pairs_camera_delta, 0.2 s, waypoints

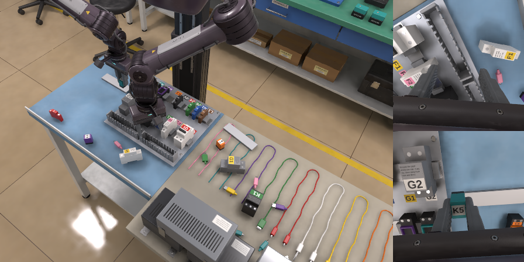R -298 -203 1288, -4 61 79, -82 -47 32, 20. L -164 -6 1118, -4 61 79, -92 29 -27, 64. Base. Camera 1813, 4 -60 -80

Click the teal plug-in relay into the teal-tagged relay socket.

R: position x=+53 y=-6 z=+7 rotation rx=+0.0 ry=+0.1 rz=+0.1 grip=-19 | L: position x=+4 y=+35 z=-24 rotation rx=-0.1 ry=+2.7 rz=+3.6 | base forward=+0 left=+0 turn_left=+0.0
